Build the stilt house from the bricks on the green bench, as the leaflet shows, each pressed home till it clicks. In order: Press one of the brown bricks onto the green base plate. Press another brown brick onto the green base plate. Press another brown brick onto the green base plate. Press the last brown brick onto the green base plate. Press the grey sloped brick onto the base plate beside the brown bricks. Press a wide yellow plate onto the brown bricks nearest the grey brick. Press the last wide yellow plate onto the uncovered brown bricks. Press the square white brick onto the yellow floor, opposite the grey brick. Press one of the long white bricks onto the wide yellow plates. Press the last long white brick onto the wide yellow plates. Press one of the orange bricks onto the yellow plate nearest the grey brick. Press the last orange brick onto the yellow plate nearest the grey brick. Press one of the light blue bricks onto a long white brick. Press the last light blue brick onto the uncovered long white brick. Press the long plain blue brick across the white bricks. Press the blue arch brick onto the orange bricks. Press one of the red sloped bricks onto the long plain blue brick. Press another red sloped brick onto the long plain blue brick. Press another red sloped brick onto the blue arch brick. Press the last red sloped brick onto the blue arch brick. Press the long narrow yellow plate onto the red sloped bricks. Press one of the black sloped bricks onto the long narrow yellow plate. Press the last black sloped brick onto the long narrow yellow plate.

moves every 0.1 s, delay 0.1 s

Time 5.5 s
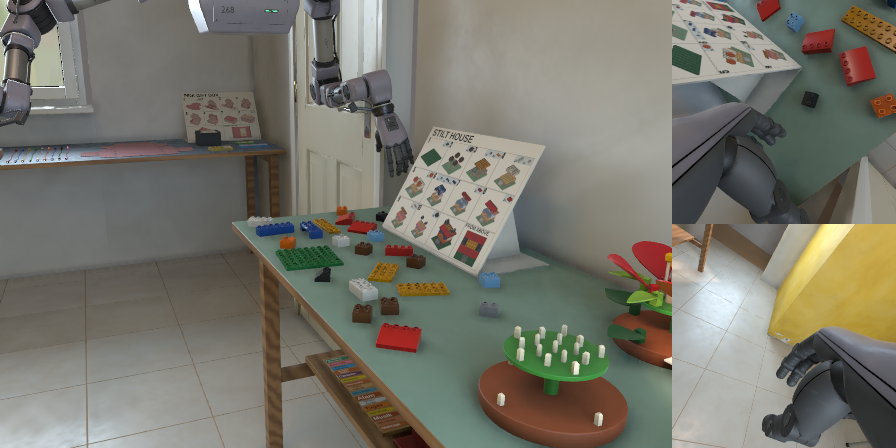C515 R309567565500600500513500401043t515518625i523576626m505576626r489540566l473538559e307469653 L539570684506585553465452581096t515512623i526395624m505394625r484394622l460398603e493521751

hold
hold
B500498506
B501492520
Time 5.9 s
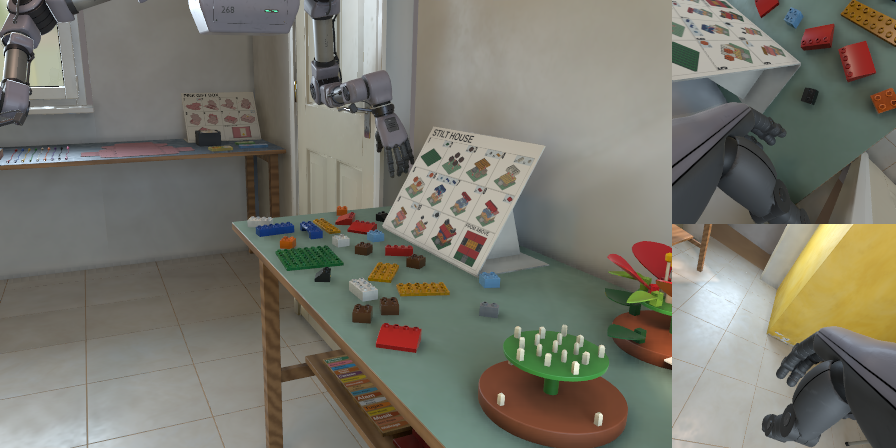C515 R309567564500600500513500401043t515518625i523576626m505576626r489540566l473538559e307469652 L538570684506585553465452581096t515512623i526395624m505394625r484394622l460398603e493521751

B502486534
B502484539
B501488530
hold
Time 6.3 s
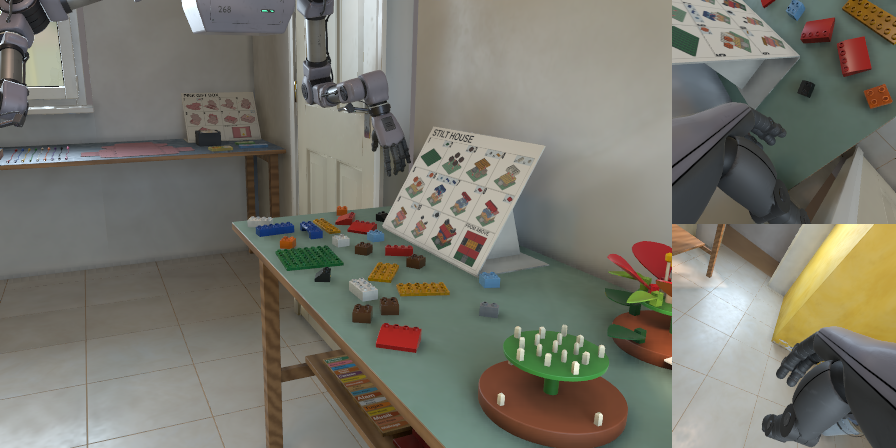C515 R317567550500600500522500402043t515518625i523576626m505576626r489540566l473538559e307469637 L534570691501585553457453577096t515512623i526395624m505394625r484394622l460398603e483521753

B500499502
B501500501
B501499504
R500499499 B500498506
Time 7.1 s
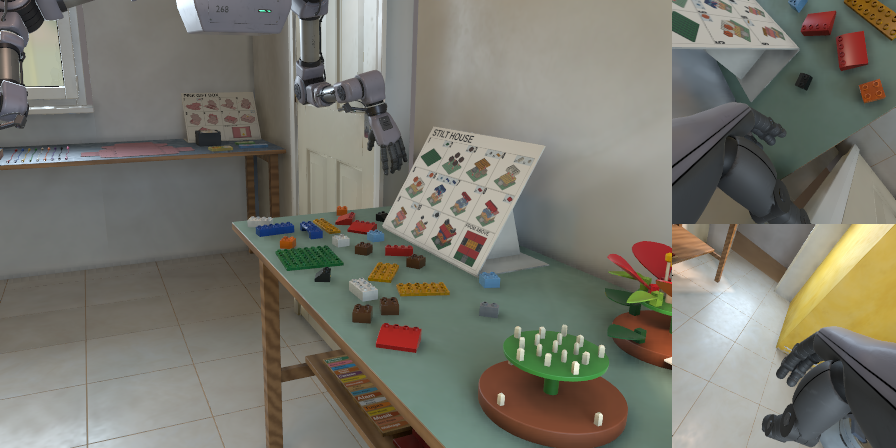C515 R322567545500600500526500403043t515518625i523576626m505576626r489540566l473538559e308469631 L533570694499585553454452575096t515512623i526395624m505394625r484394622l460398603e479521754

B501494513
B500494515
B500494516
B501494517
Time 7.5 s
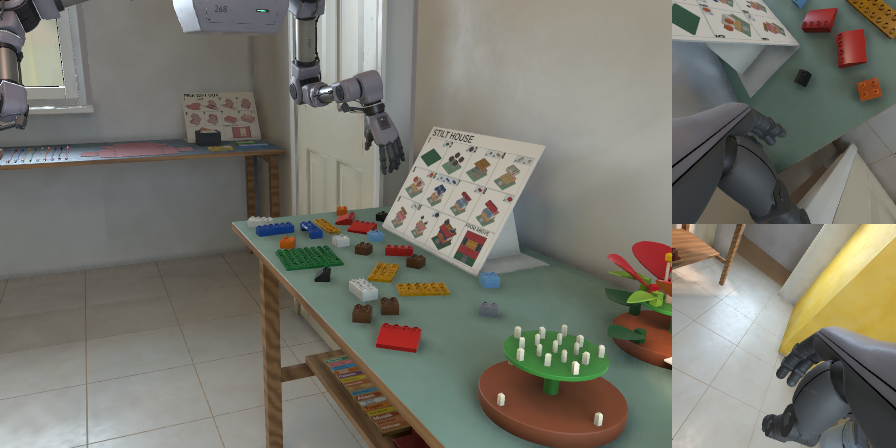C515 R326567539500600500530500405043t515518625i523576626m505576626r489540566l473538559e309469625 L531570697497585553451452573096t515512623i526395624m505394625r484394622l460398603e474521755

B501493516
B501493517
B501493518
B501493518
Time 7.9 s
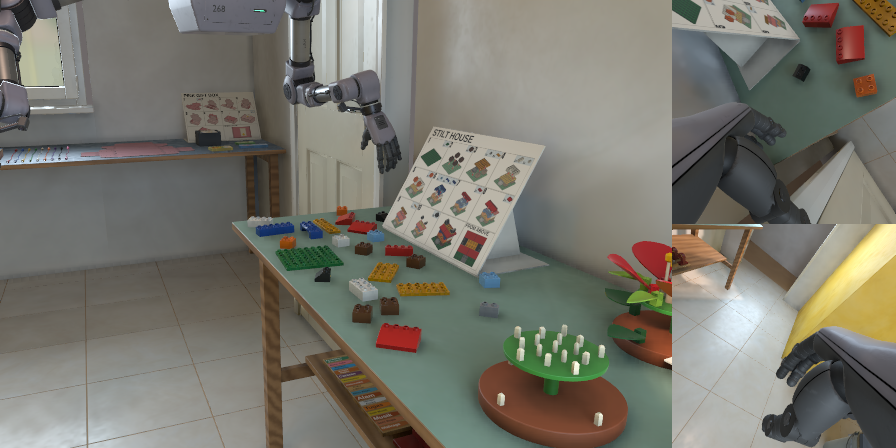C515 R332567532500600500535500406043t515518625i523576626m505576626r489540566l473538559e310469617 L529570701494585553447452571096t515512623i526395624m505394625r484394622l460398603e469521755

B501493518
B501493518
B501493517
B500493516
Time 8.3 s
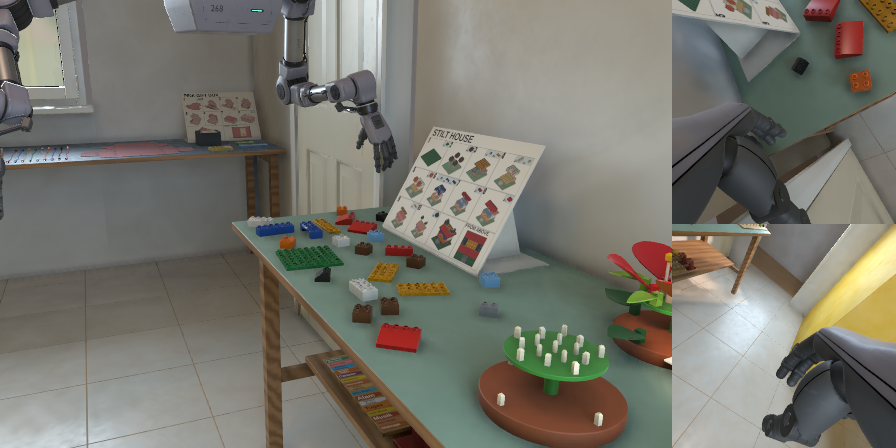C515 R339567525500600500540500408043t515518625i523576626m505576626r489540566l473538559e312469609 L526570704492585552444452568096t515512623i526395624m505394625r484394622l460398603e464521755

B500493516
B501494516
B501495515
B501495513
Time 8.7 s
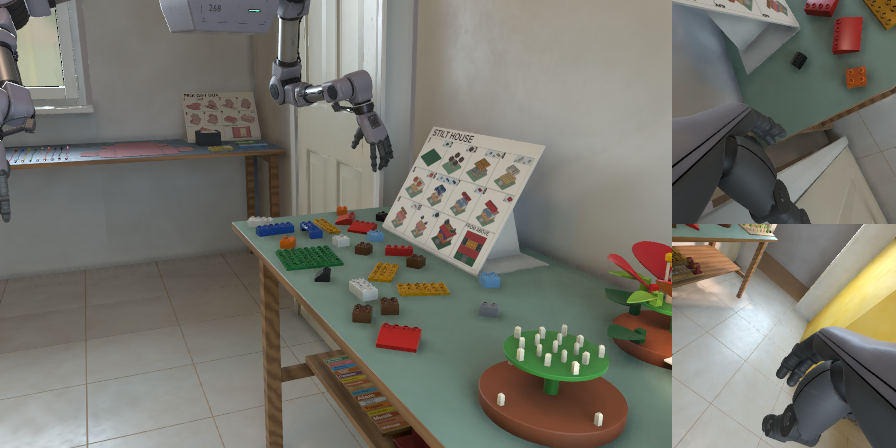C515 R344567520500600500544500410043t515518625i523576626m505576626r489540566l473538559e314469602 L523570707489585552441452565096t515512623i526395624m505394625r484394622l460398603e459521755

B500495511
B500496510
B500496509
B501497507
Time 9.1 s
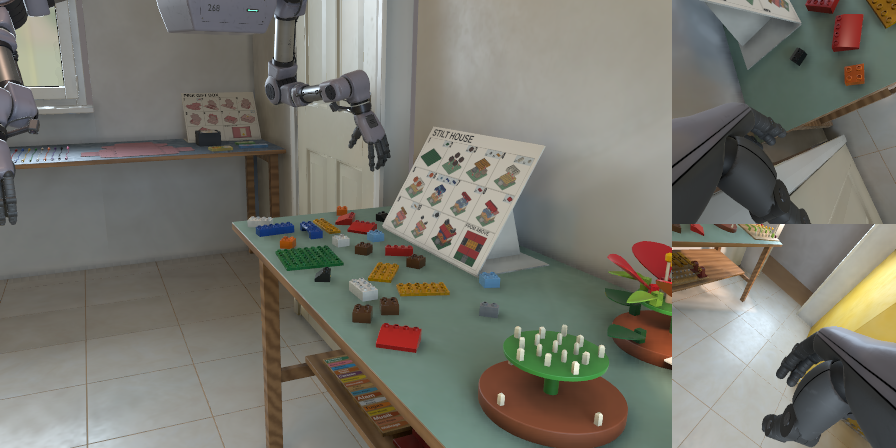C515 R349567516500600500547500412043t515518625i523576626m505576626r489540566l473538559e316469597 L521570709487585552439452563096t515512623i526395624m505394625r484394622l460398603e455521755

B501498506
B500499504
hold
B500499501
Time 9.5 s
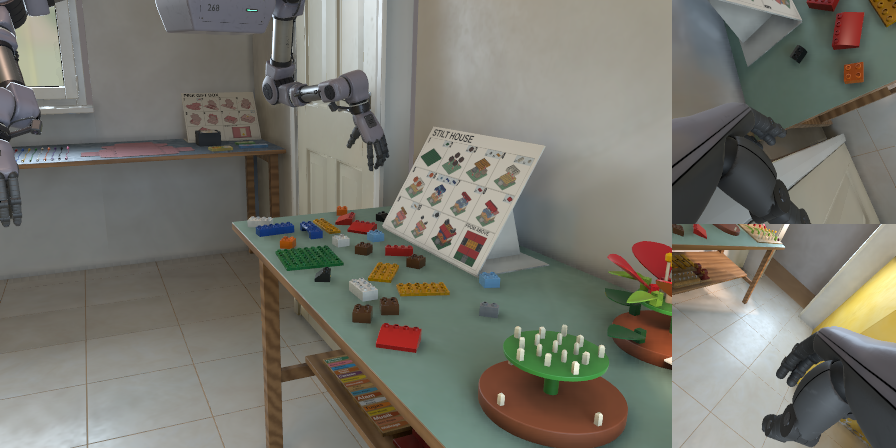C515 R351567514500600500548500412043t515518625i523576626m505576626r489540566l473538559e316469596 L521570710487585551438452562096t515512623i526395624m505394625r484394622l460398603e454521755

B500499502
B500499503
B500498504
B500497506
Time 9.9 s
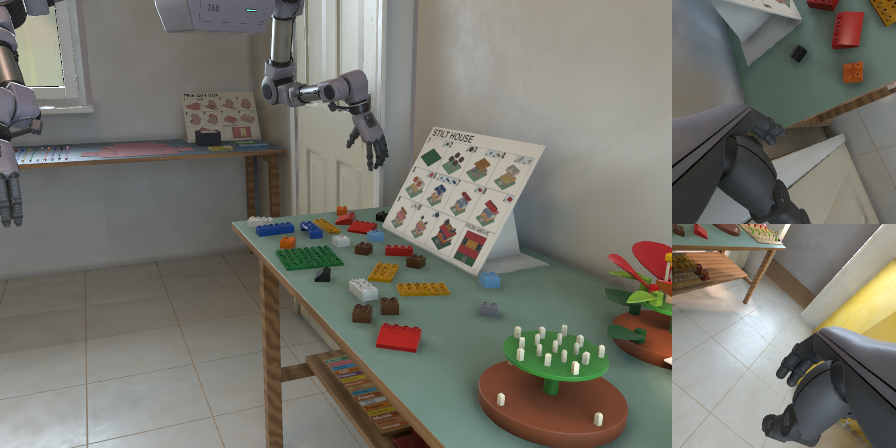C515 R352567514500600500549500413043t515518625i523576626m505576626r489540566l473538559e317469595 L520570710486585551437452562096t515512623i526395624m505394625r484394622l460398603e453521755

B501497507
B501497508
B500497508
B500497508
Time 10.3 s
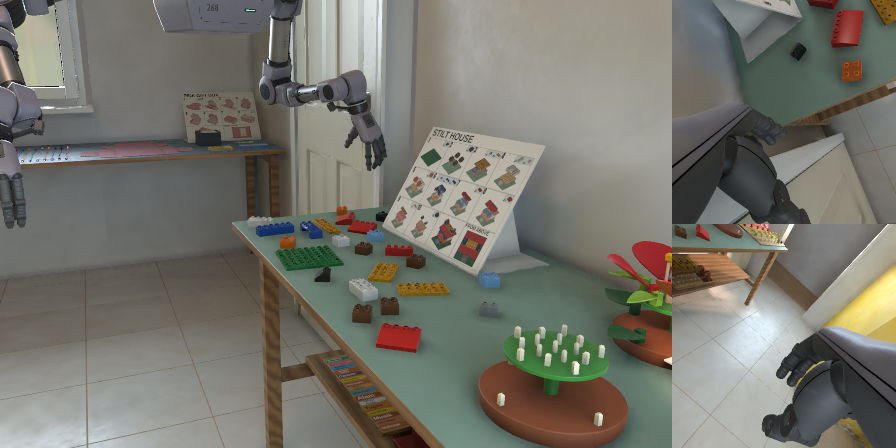C515 R355567511500600500550500414043t515518625i523576626m505576626r489540566l473538559e318469591 L519570711485585551436452560096t515512623i526395624m505394625r484394622l460398603e451521755

B500497508
B500497507
B500498506
B501498505
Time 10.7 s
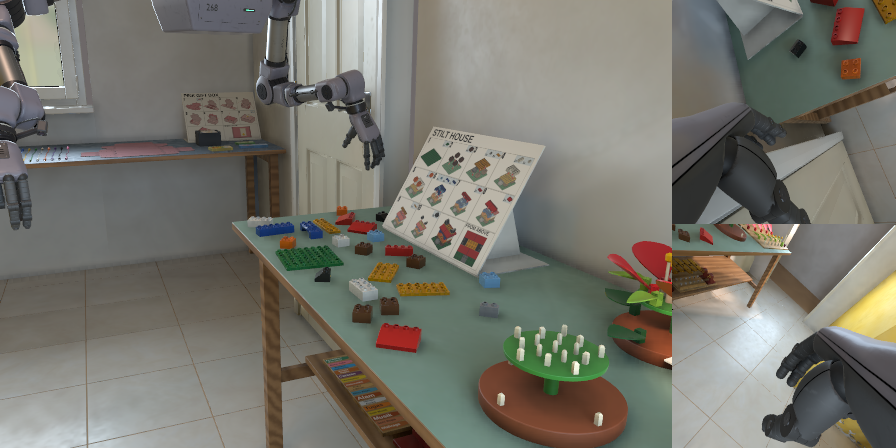C515 R358567509500600500552500415043t515518625i523576626m505576626r489540566l473538559e319469588 L517570713484585551435452559096t515512623i526395624m505394625r484394622l460398603e449521755

hold
B500499501
hold
hold
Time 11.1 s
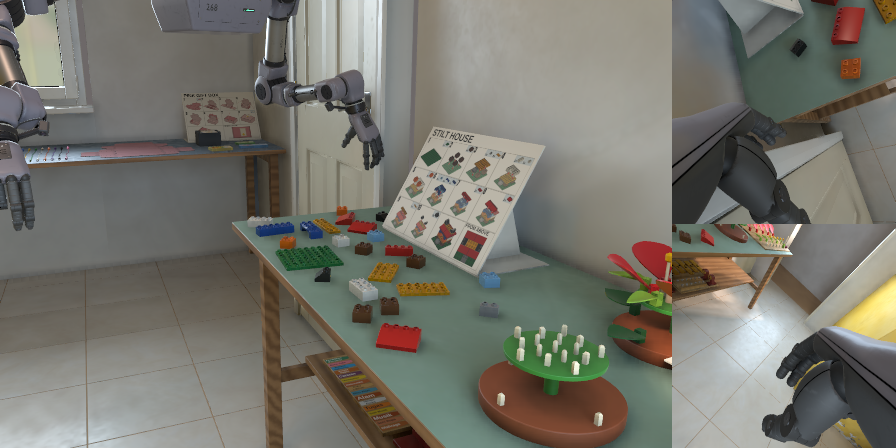C515 R359567508500600500553500415043t515518625i523576626m505576626r489540566l473538559e320469587 L517570713484585551434452558096t515512623i526395624m505394625r484394622l460398603e448521754

hold
hold
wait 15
Ll500501501
B501497500
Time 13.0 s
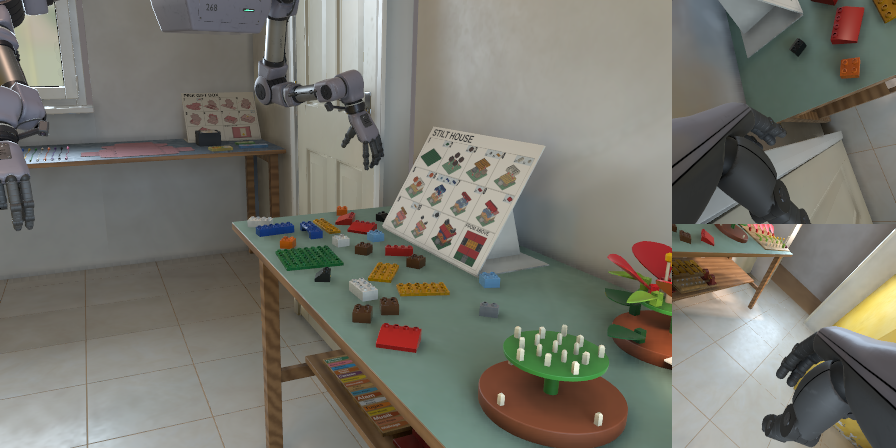C515 R359567508500600500553500415043t515518625i523576626m505576626r489540566l473538559e320469587 L517570713484585551434452558096t515512623i526395624m505394625r484394622l460398603e448521754

B505487500
B510473500
B515460500
Ll500499500 B518452500
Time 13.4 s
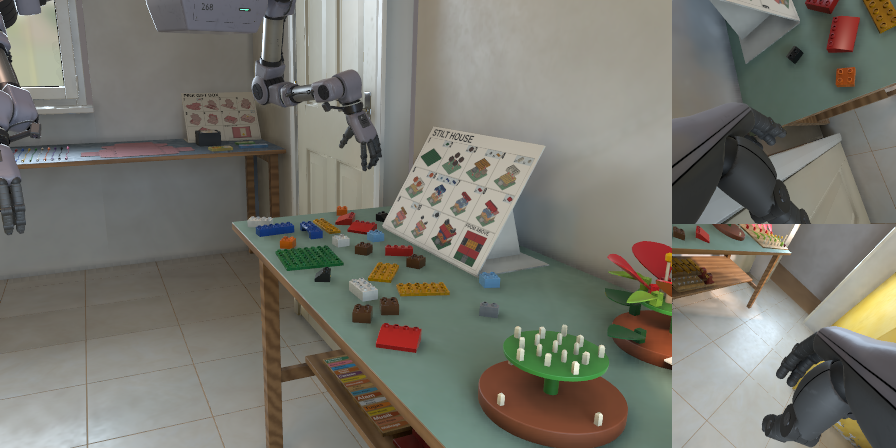C515 R355568499500600500553500415043t515518625i523576626m505576626r489540566l473538559e316469578 L513570704484585551434452558096t515512623i526395624m505394625r484394622l460399603e444521745

B518453500
B514464500
B508478500
B502493502
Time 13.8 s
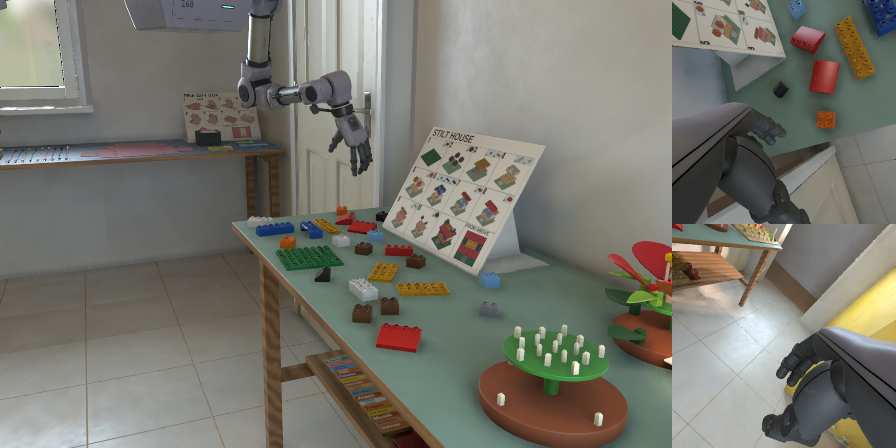C515 R348567482500600500553500415043t515518625i523576626m505576626r489540566l473538559e309469562 L506570687484585550434453558096t515512623i526395624m505394625r484394622l461399604e437521729

B500499508
B501499519
B502496530
B503493541
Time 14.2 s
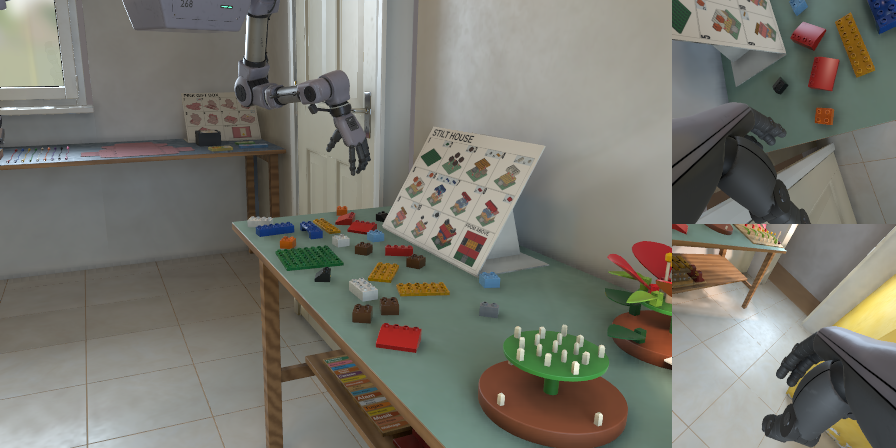C515 R357567479500600500557500418043t515518625i523576626m505576626r489540566l473538559e314469556 L504570692481585550431452555096t515512623i526395624m505394625r484394622l461399604e433521729

B503491550
B504490558
B505489566
B505488571
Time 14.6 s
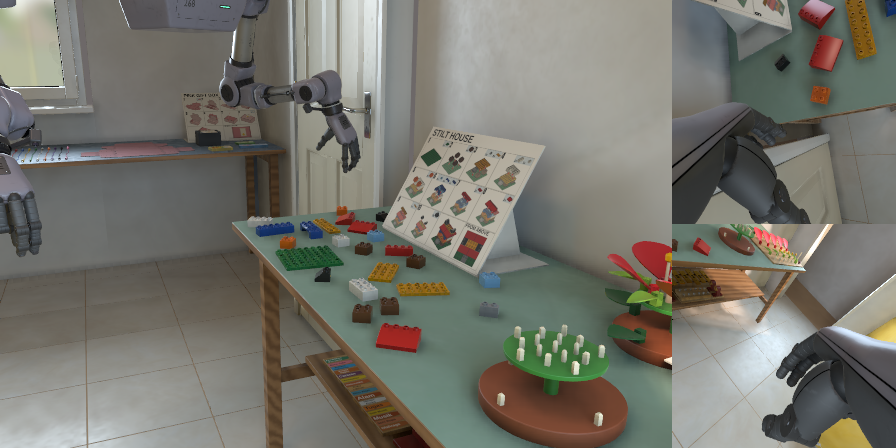C515 R386567469500600500570500429043t515518625i523576626m505576626r489540566l473538559e331469538 L496570704473585546423452543096t515512623i526395624m505394625r484394622l461399604e420521729

B505487575
B505486579
B506486580
B506487580
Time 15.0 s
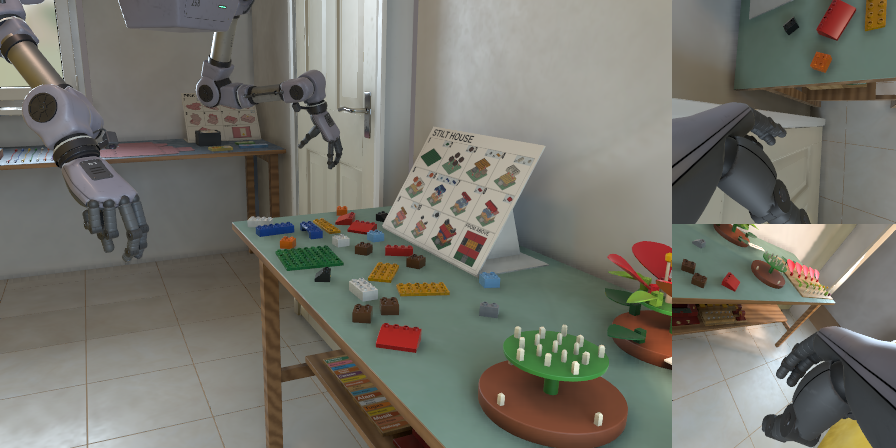C515 R429567464500600500585500447043t515518625i523576626m505576626r489540566l473538559e359469518 L482570717463585538415453524096t515512623i526395624m505394625r484394622l461399604e402521725

B506487579
B505487576
B505488571
B505489567
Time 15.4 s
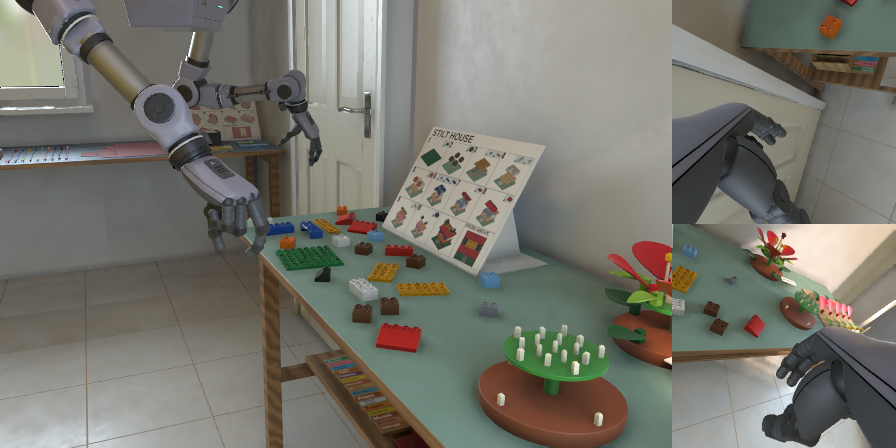C515 R471567469500600500595500467043t515518625i523576626m505576626r489540566l473538559e390469506 L465570727456585529412453504096t515512623i526395624m505394625r484394622l461399604e385521717

B504490559
B503492551
B503493542
B502495531
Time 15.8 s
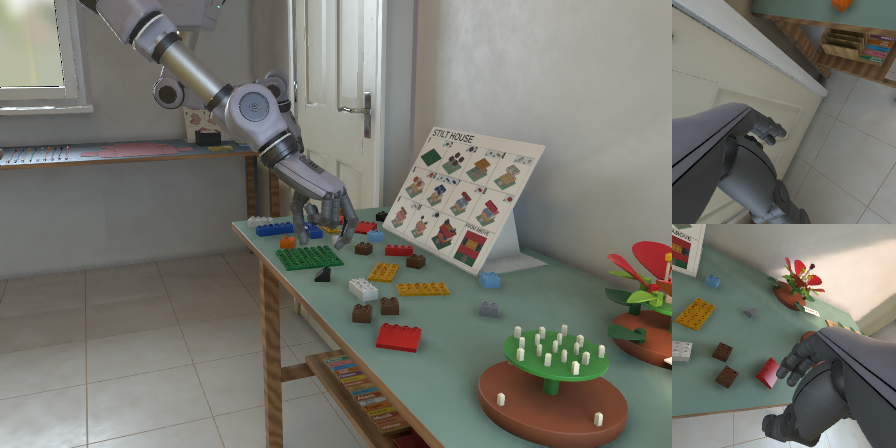C515 R498567478500600500598500482043t515518625i523576626m505576626r489540566l473538559e413469502 L452570732452585522413453490096t515512623i526395624m505394625r484394622l461399604e375521709

B501496522
B500498510
hold
hold
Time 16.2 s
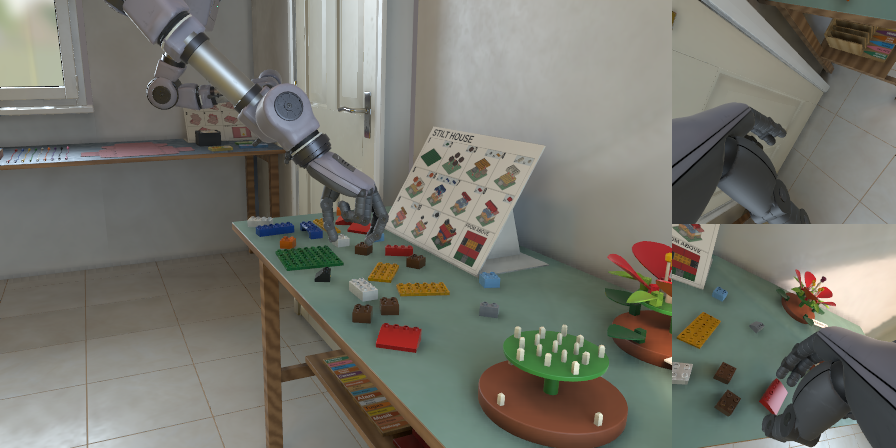C515 R505567480500600500599500487043t515518625i523576626m505576626r489540566l473538559e419469501 L449570733451585520413452487096t515512623i526395624m505394625r484394622l461399604e373521707

hold
hold
R500507499
R500515499500501500500
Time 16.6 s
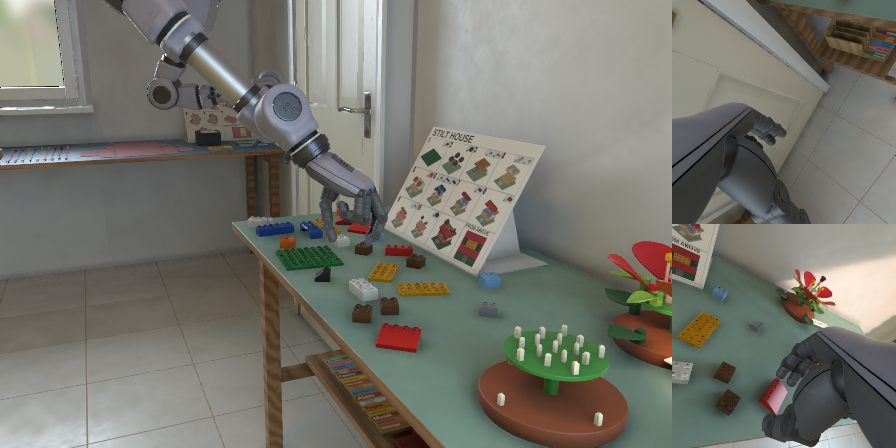C515 R505568480500600500599500486043t515518625i523576626m505576626r489540566l473538559e419471502 L449570733451585520413452487096t515512623i526395624m505394625r484394622l461399604e373521707

R500526500500502500500
R500533499
R501535500500502500500
R501534500
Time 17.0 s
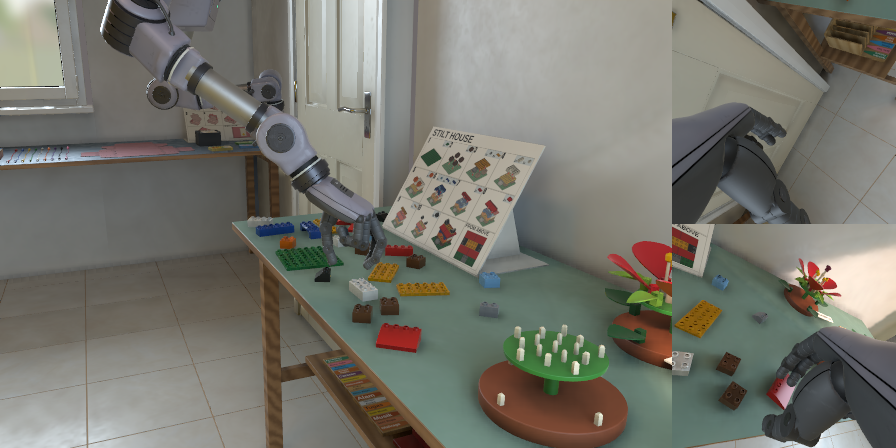C515 R505581480500600500599500484043t515518625i523576626m505576626r489540566l473538559e418489510 L449570733451585520413452487096t515512623i526395624m505394625r484394622l461399604e373521706

R501528500499502500500
R501520499
R500511499
R500504499500500500500
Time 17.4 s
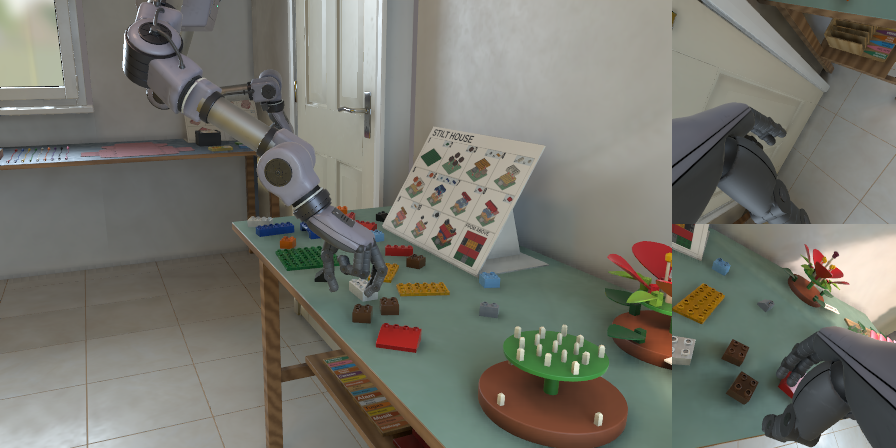C515 R505590480500600500598500482043t515518625i523576626m505576626r489540566l473538559e421498517 L449570733451585520413452487096t515512623i526395624m505394625r484394622l461399604e373521706

hold
hold
R503503505
R506507511
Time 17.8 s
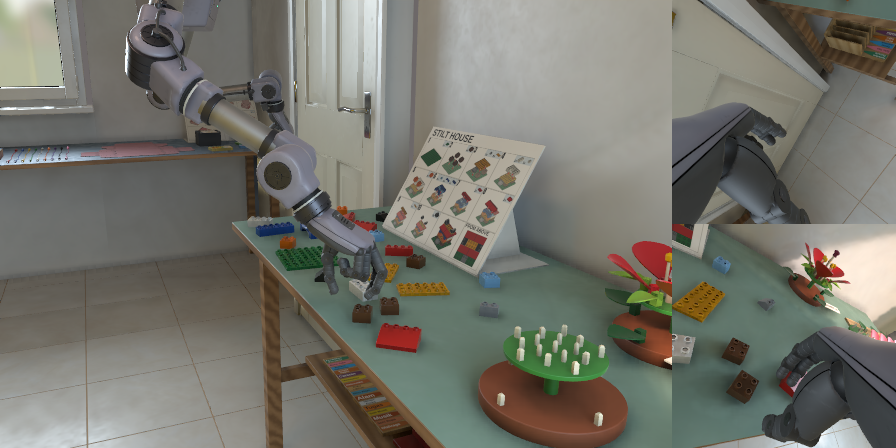C515 R506590480500600500598500482043t515518625i523576626m505576626r489540566l473538559e422499517 L449570733451585520413452487096t515512623i526395624m505394625r484394622l461399604e373521707

R510512516500499500500
R511516518
R510517514
R505517508
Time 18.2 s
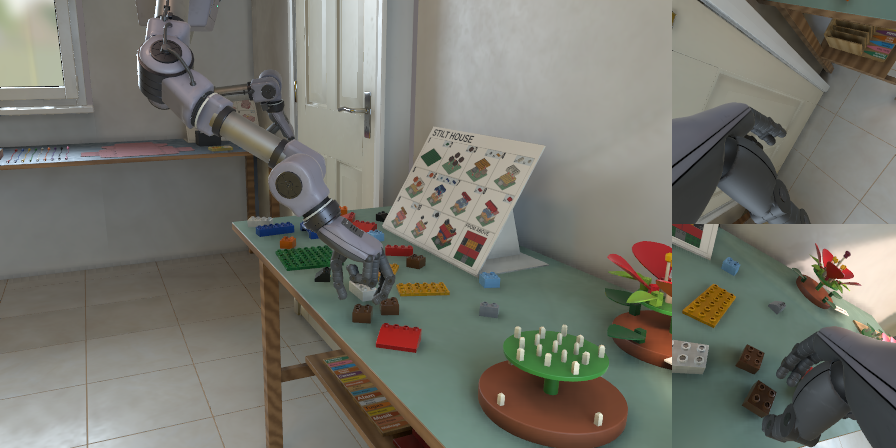C515 R510597487500600500599500483043t515518625i523576626m505576626r489540566l473538559e426505524 L449570733451585520413452487096t515512623i526395624m505394625r484394622l461399604e373521706

R502517503
R500516501
R500509500
R500503500
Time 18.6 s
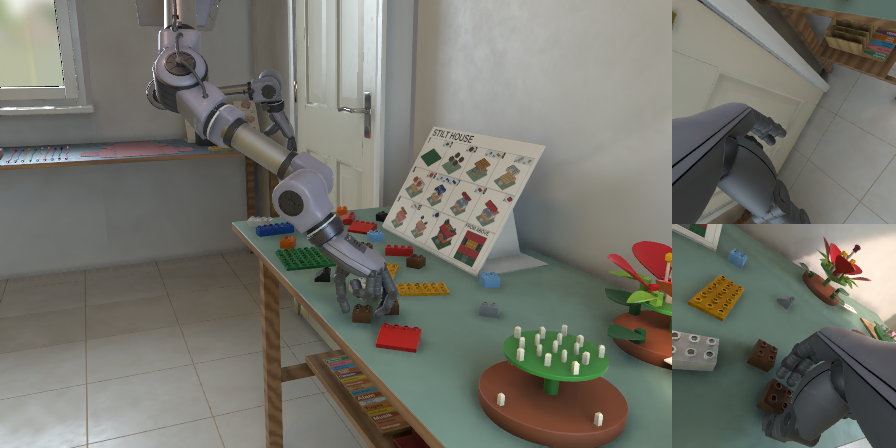C515 R510603488500600500599500483043t515518625i523576626m505576626r489540566l473538559e430509528 L449570733451585520413452487096t515512623i526395624m505394625r484394622l461399604e373521706

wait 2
Rt500503500i500498500m500498500
R501500499t500506500i499495500m500495500
Rt500506500i499495500m500495500
Rt500505500i499494500m500494500
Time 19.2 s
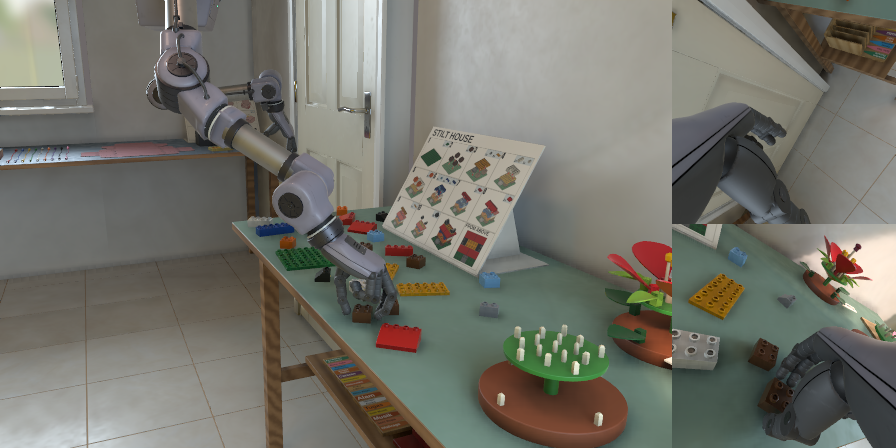C515 R511603488500600500599500483036t515522625i523573626m505573626r489540566l473538559e431509528 L449570733451585520413452487096t515512623i526395624m505394625r484394622l461399604e373521707

Rt500505500i499494500m500494500
Rt500505500i499494500m500494500
R500499500t500502499i500499499m500499499
R500498500t501516496i499493498m500493497r500500499l500500499
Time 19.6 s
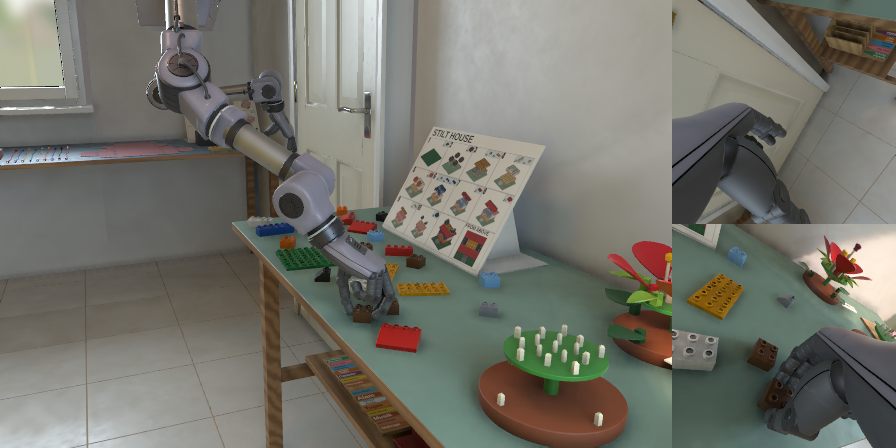C515 R511603488500600500599500483029t515524625i522568626m505568626r489540566l473538559e431509528 L449570733451585520413452487096t515512623i526395624m505394625r484394622l461399604e373521707

R500492500t503531489i499486496m500487494r500500497l500500497
R499486501t504539483i498480494m500482492
R497484504500499500500t504537484i498480493r500500497l500500498
R495486509t505537484i498479493m500480492r500500497l500500498
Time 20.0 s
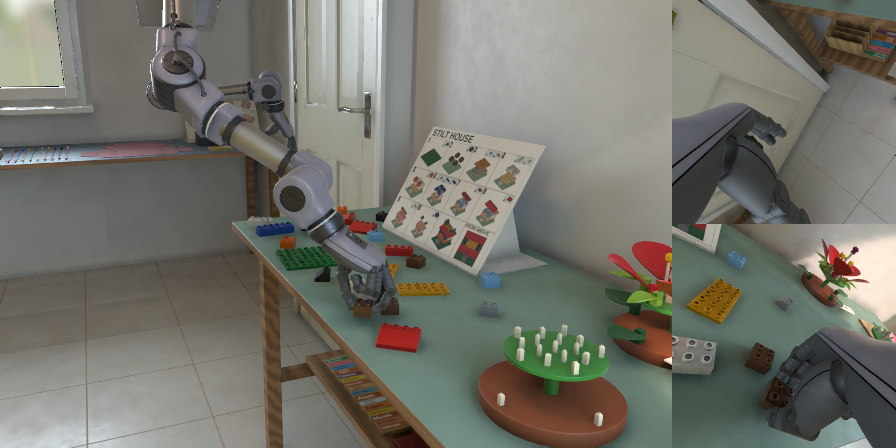C515 R510599488500600500599500483025t515527624i522568625m505568625r489540563l473538557e426507525 L449570733451585520413452487096t515512623i526395624m505394625r484394622l461399604e373521707

R489490521500497500500l500500498
R483494532501495500500r500500497l500500498
R477497542501493500500
R474498547500492499500r500501497l500501498
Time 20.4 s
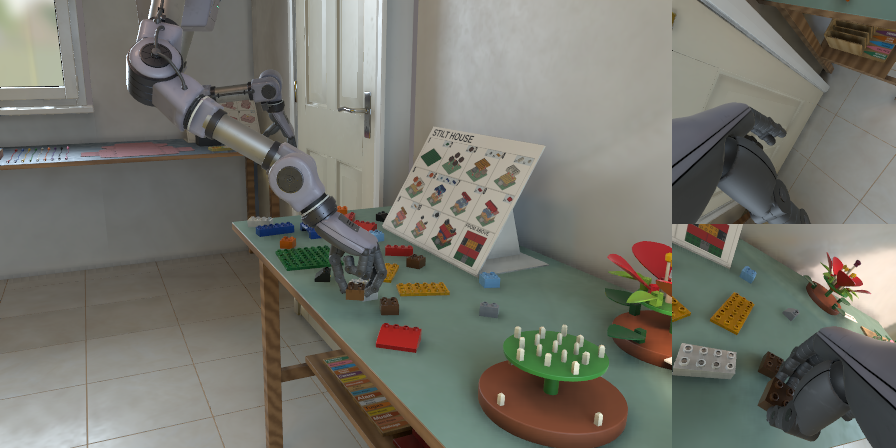C515 R505595498500600500599500488025t514527624i522567625m505567625r489540560l473538554e414504523 L449570733451585520413452487096t515512623i526395624m505394625r484394622l461399604e373521707

R472499551501490499500
R473500550501489500500
R474500549501489500500r500501498l500501498
R473500549501489500500
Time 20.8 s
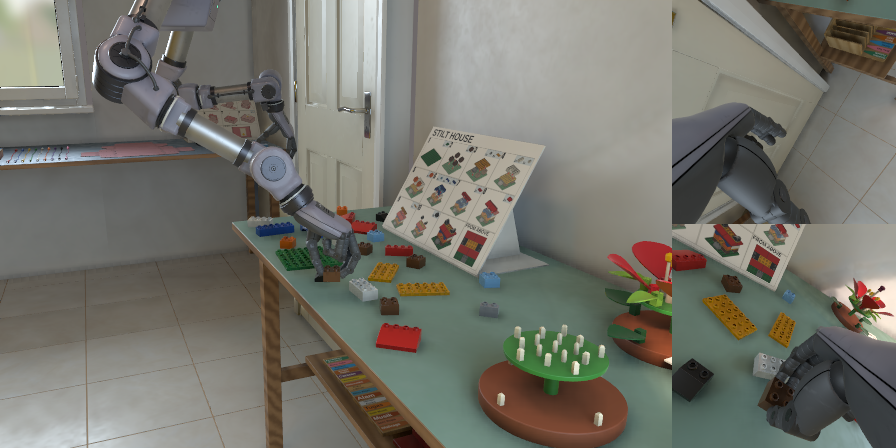C515 R495594519500600500600500503025t514527624i522567625m505567625r488541557l473539553e400504527 L449570733451585520413452487096t515512623i526395624m505394625r484394622l461399604e373521706

R472500550501489500500
R473500550501489500500
R474501549501490500500
R475501546501491500500
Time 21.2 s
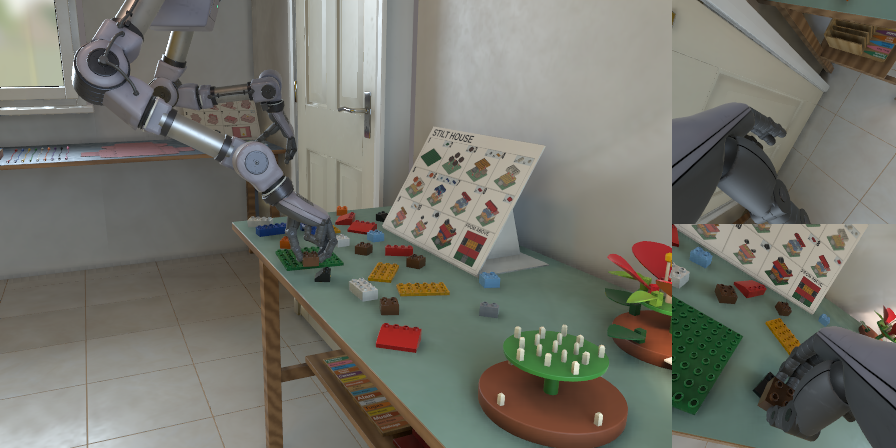C515 R484594541501600500598499519025t514527624i522567625m505567625r488542556l472539551e388507536 L449570733451585520413452487096t515512623i526395624m505394625r484394622l461399604e373521706

R478502540501493501500
R484503531501495501500
R490507520
R494509510501499500500
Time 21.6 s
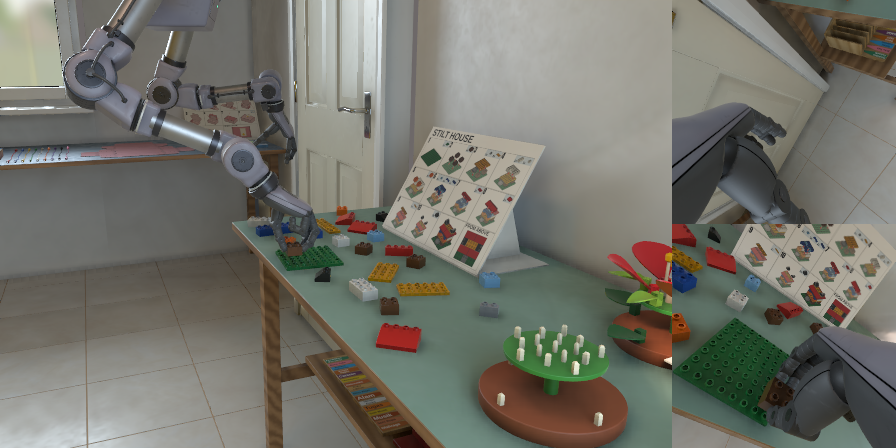C515 R476595557500600501596500527025t514527624i522567625m505567625r488542556l472539551e381510547 L449570733451585520413452487096t515512623i526395624m505394625r484394622l461399604e373521706

R498507504
hold
R500500500
hold
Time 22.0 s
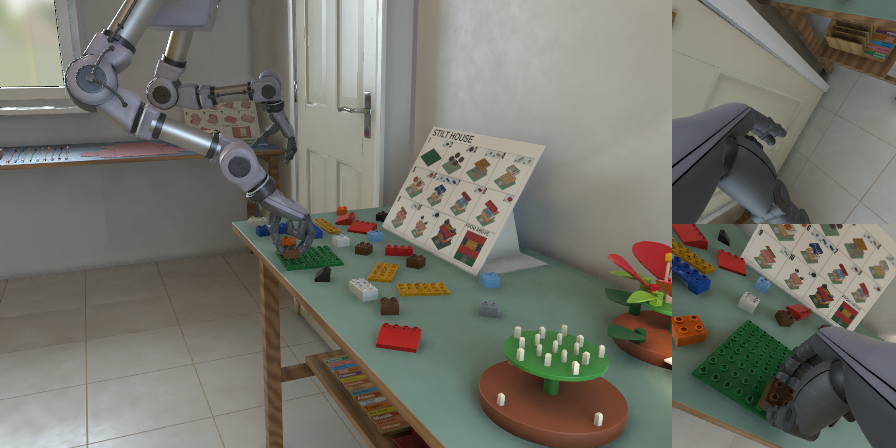C515 R475597559500600502596499528025t514527624i522567625m505567625r488542556l472539551e381511549 L449570733451585520413452487096t515512623i526395624m505394625r484394622l461399604e373521707

hold
Rt506538483r500501500l500501500
R500502500
R499506500499499500500
R499507500
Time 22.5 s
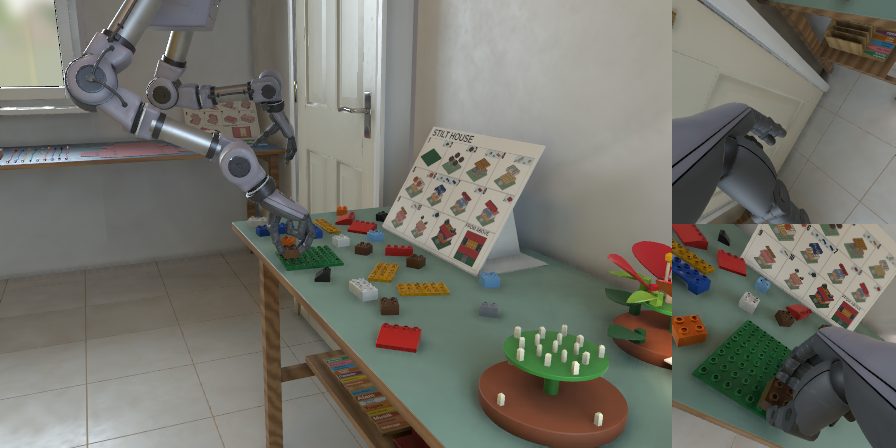C515 R475598559500600502596499528025t515527624i522567625m505567625r488543556l472540551e381511549 L449570733451585520413452487096t515512623i526395624m505394625r484394622l461399604e373521707

R500505500
R501503500
R501503500
R501504500
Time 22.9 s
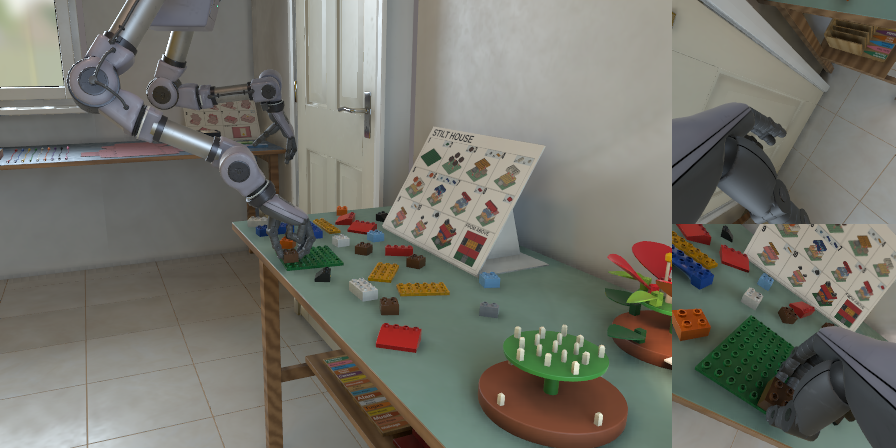C515 R474600559500600501596500529025t515527624i522567625m505567625r488543556l472540551e382512550 L449570733451585520413452487096t515512623i526395624m505394625r484394622l461399604e373521707

R500505500
R499507500
R498509501
R498509501
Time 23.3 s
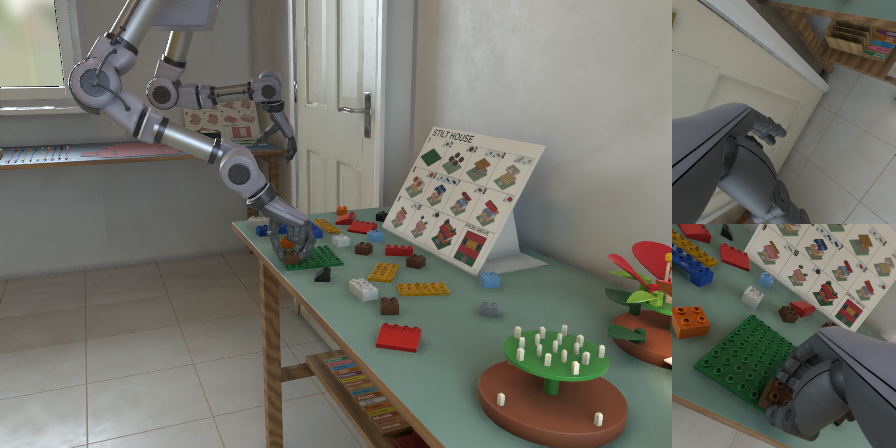C515 R475601559501600501596499529025t515527624i522567625m505567625r488543556l472540551e382513551 L449570733451585520413452487096t515512623i526395624m505394625r484394622l461399604e373521707

hold
hold
R497509500
R497511501
R497511501
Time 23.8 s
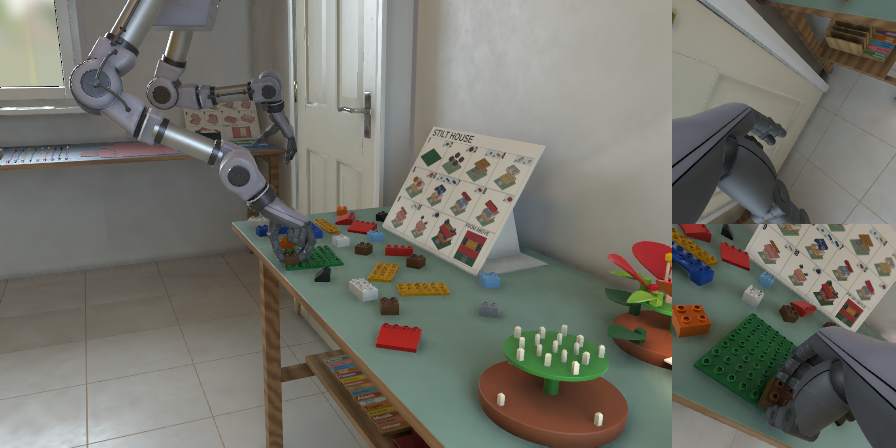C515 R475602559501600501596499529025t515526624i522566625m505566625r488543556l472540551e382513552 L449570733451585520413452487096t515512623i526395624m505394625r484394622l461399604e373521706

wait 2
R498505500t502521494i499490498m500491497
R499501500t500501500i500500501m500499500
R499500500t500499500i500501500m500501500
hold
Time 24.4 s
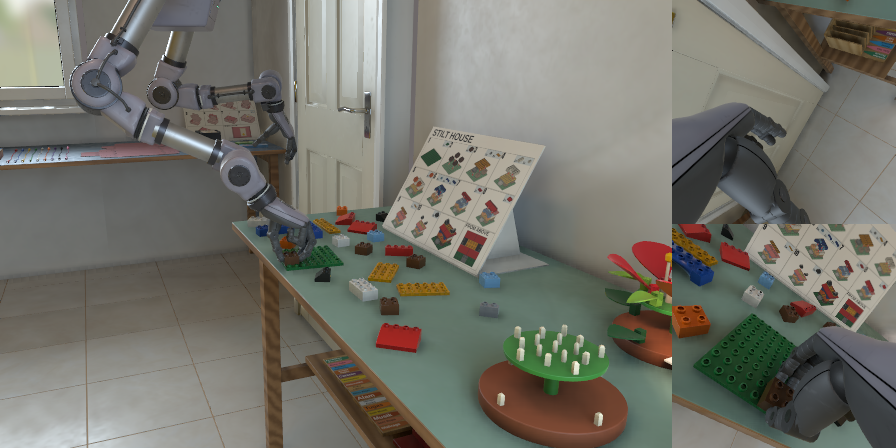C515 R475601559501600501596499529028t515524625i522568626m505567625r488543556l472540551e382513551 L449570733451585520413452487096t515512623i526395624m505394625r484394622l461399604e373521707

Rt500500499i500500499
Ri500501500m500501500
Rt500496500i500505500m500505500
Rt500492500i501509500m500509500r500498505l500499504
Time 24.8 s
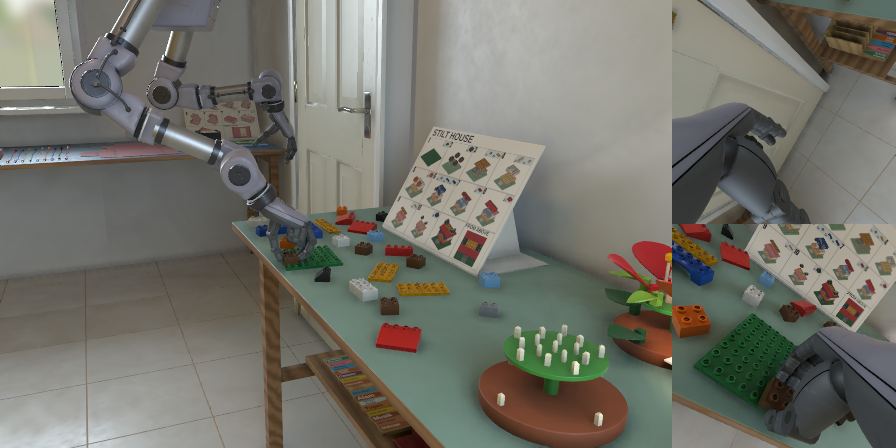C515 R475602559500600501596500529031t515523624i522569625m505569625r488543556l472540551e382513551 L449570733451585520413452487096t515512623i526395624m505394625r484394622l461399604e373521707

Rt500494500i501507500m500506500r500497506l501497505
Rt500498500i500503500m500502500r500497507l501498506
R501498500i500499500r500499505l500499504
R501489499i500498500r500500504l500500503
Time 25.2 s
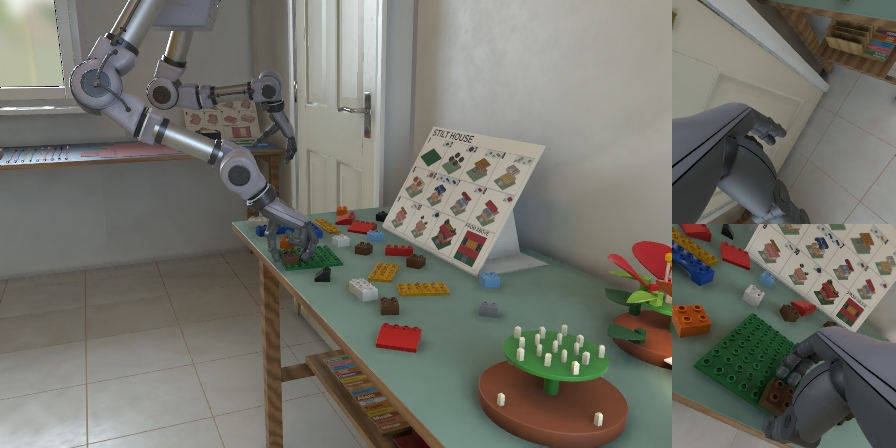C515 R475602559500600501596500529044t515517624i523576625m505576625r489540563l473538557e382513551 L449570733451585520413452487096t515512623i526395624m505394625r484394622l461399604e373521707

R502481499500501499500t500499500i500501500m500501500
R507478499499503499500t500499500i500501500
R516480499500507500500
R528484498500511500500
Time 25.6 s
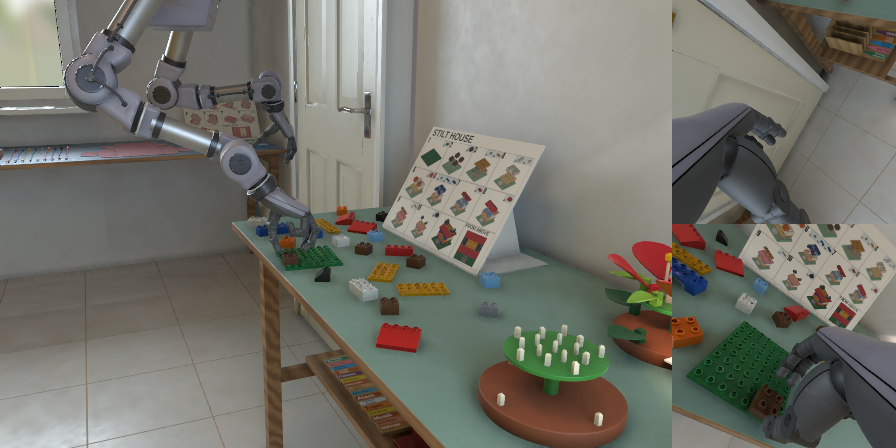C515 R477594558501600500597499525044t515517624i523576625m505576625r489540566l473538559e381511548 L449570733451585520413452487096t515512623i526395624m505394625r484394622l461399604e373521707

R538489497500514500500
R542494497500517500500
R543497497500518500500
R541499497499518500500
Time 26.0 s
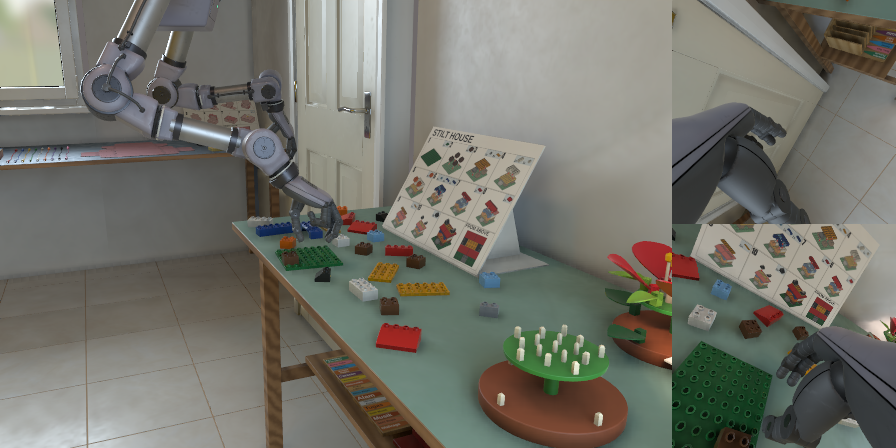C515 R493590557501600501600499504044t515517624i523576625m505576625r489540566l473538559e392519554 L449570733451585520413452487096t515512623i526395624m505394625r484394622l461399604e373521706

R540500497499519500500
R539500498499519500500
R539500498499519500500
R541500497500519500500
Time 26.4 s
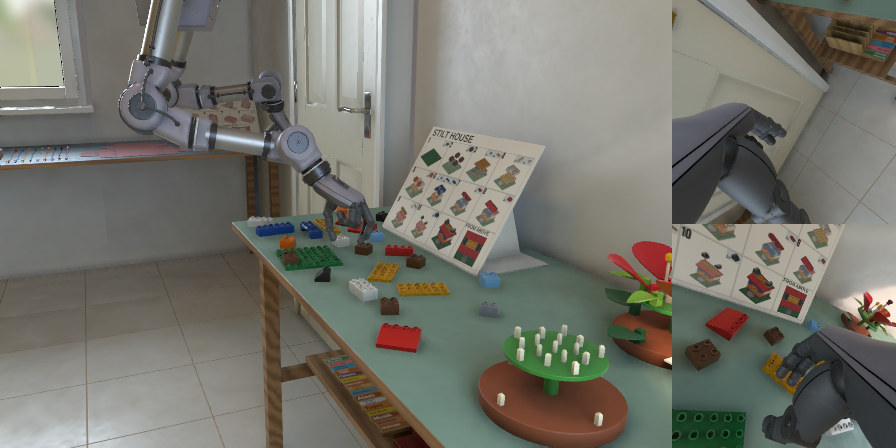C515 R509590555500600500597500476044t515517624i523576625m505576625r489540566l473538559e408526563 L449570733451585520413452487096t515512623i526395624m505394625r484394622l461399604e373521706

R543500497500518500500
R543500496499516500500
R539500497499514500500
R532501497499510500500
